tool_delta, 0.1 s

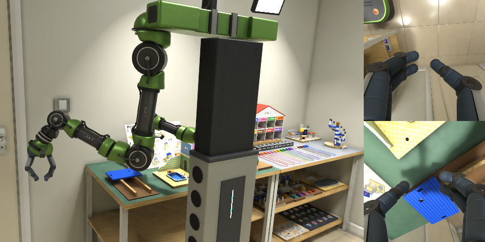R -161 538 1690, 1 100 -3, 6 -3 -100, 47, tips 0 -33 146, 12 31 147, -12 31 147. L -530 472 1143, 0 100 0, -91 0 -41, 18, tips 0 18 146, 12 -17 147, -12 -17 147. Base. Camera 680, 1 19 98, 100 -5 0

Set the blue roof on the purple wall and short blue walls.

R439509529501500474549t500473500i500528500m500528500 L500500500t500500500i500500500m500500500 B500500500
